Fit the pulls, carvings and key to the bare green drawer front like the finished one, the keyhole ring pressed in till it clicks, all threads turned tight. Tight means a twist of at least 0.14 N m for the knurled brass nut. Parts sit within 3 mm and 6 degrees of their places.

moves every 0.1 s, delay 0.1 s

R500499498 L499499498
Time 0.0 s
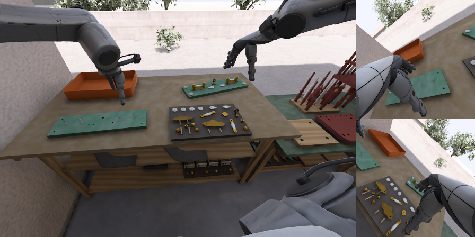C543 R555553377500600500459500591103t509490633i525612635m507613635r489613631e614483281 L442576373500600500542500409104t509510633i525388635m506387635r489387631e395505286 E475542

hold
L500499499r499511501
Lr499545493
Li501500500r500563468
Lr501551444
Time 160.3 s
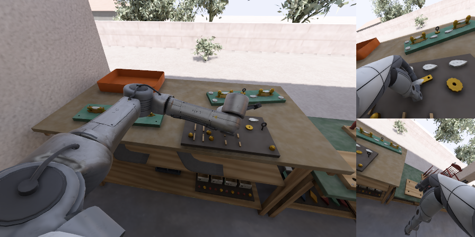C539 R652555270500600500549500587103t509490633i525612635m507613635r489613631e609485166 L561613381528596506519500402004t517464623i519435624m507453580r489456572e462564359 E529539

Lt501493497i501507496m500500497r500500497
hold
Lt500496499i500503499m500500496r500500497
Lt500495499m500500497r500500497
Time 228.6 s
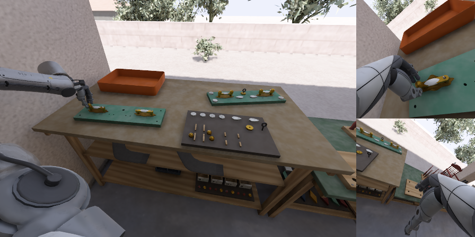C539 R652554270500600500549500587103t509490633i525612635m507613635r489613631e610485167 L377602411500600499529499404023t515469634i525431635m507430635r489456569e371518306 E529539

L500498500501450500500
L500498500501449501500
L500499499500449501500
L501500499499454500500e517522535
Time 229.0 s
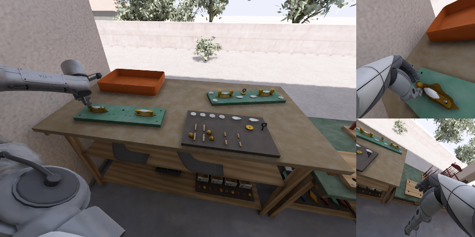C539 R652554270500600500549500587103t509490633i525612635m507613635r489613631e610485166 L377601411500600501586500448023t515469634i525430635m507430635r489456571e375526316 E529539

L502499499499461500500
L502499499499470501500
L501501498499479501500
L501500498499486500500
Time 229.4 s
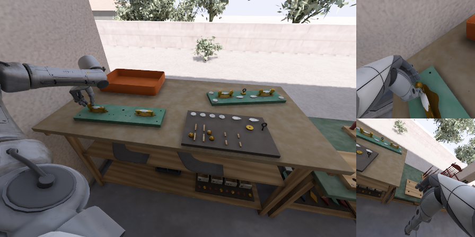C539 R652555270500600500549500587103t509490633i525612635m507613635r489613631e610485166 L377602411500600501600500498023t515469634i525430635m507430635r489456571e380532326 E529539

L501500498499491500500
hold
L500499499500498500500
hold
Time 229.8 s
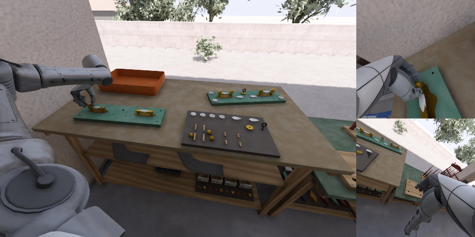C539 R652554270500600500549500587103t509490633i525612635m507613635r489613631e610485166 L377602411500600500600501510023t515469634i525430635m507430635r489456571e382533328 E529539

hold
Li500499500
Lt500497500i500503500m500504500
Lt501496500
Li500504500m500505500
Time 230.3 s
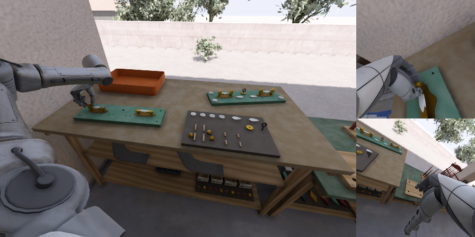C539 R652554270500600500549500587103t509490633i525612635m507613635r489613631e610485166 L377602411500600500599500510018t516467634i525432635m507433635r489456571e382534328 E529539

Lt500499500i500504500m500505500
Lt500502500i500504500m500505500
Li500504500m500499500
Lt500496499i500500499m500502499
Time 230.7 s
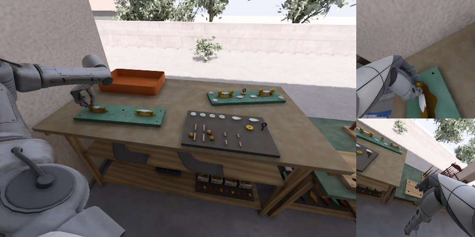C539 R652554270500600500549500587103t509490633i525612635m507613635r489613631e610485166 L377602411500600500599500510016t516468634i526436635m507436636r489456571e382533328 E529539

Lt501491498i499502499m499504498r500500498
Lt501489498i499503499m499506498r500500497
Lt500491498i499504499r500500497
Lt500492498i499505499r500500497
Lt500492498r500500497
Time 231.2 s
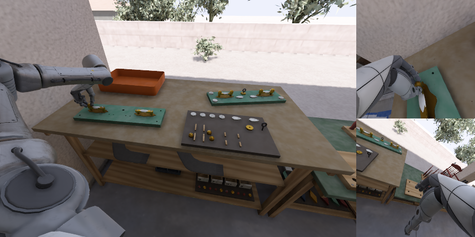C539 R652555270500600500549500587103t509490633i525612635m507613635r489613631e610485166 L377602411500600500599500510013t516465634i525436635m506437635r489456568e382534328 E529539

L500499499500504500500t500492498r500499497
L500499499500510500500t500491498r500499497
L500499499500518500500t500491498r500499497
L500499499500528500500t500491497r500499497
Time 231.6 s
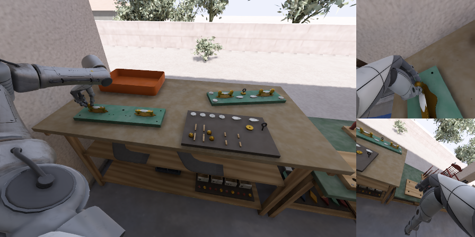C539 R652555270500600500549500587103t509490633i525612635m507613635r489613631e610485166 L377602411500600500600500500012t516465634i525436635m506437635r489455564e380532325 E529539

L500499499500538500500t500491497
L499499498500546499500t500491497r500499498
L499499498501551499500t500490497i499505498m500505498
L500499499501552499500t500488497m500506498
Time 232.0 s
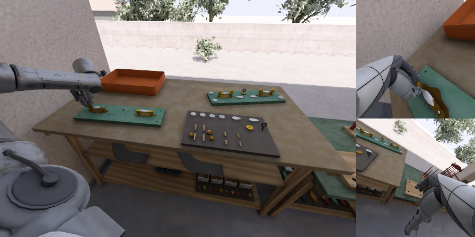C539 R652555270500600500549500587103t509490633i525612635m507613635r489613631e610485166 L377602411499600499583500444012t516465634i525437635m506438635r489454561e373523312 E529539

L500499498500551499500t500487496m500506497
L500499498500550499500t499487496i499506498
L499499499501545499500t499489497
L499499499501537499500t499489497m500507497
